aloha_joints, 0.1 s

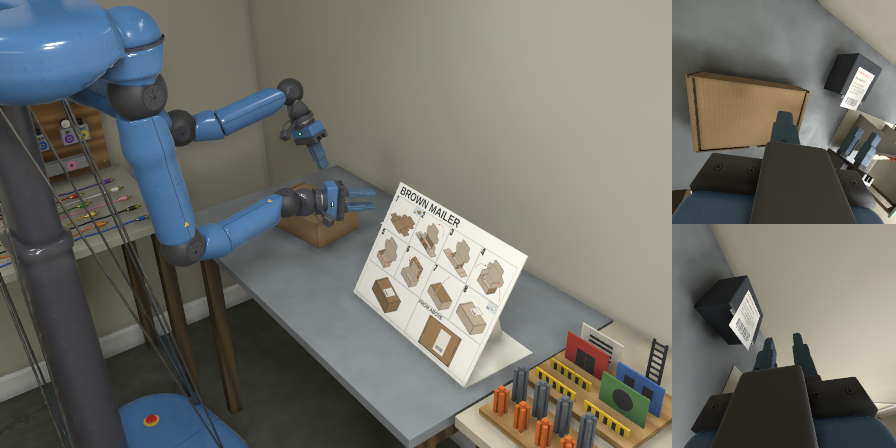R joints -4 -1 92 -74 -35 -17, 622 -300 967, 86 -49 -14, 14 -3 99, 26. L joints -21 44 60 15 -88 23, 669 -71 987, 15 -34 -93, -2 -94 34, 0. Torso joints 727. Base. Camera -530 -1438 1803, 59 65 -49, 72 -69 -6
[-0.365, 0.764, 1.049, 0.263, -1.541, 0.402, 0.00, -0.069, -0.012, 1.606, -1.292, -0.605, -0.292, 0.28, 0.727, 0.000, 0.000, 0.000]

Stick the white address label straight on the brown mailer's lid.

[-0.366, 0.765, 1.048, 0.262, -1.541, 0.403, 0.00, -0.068, -0.012, 1.573, -1.337, -0.596, -0.236, 0.28, 0.727, 0.000, 0.000, 0.000]
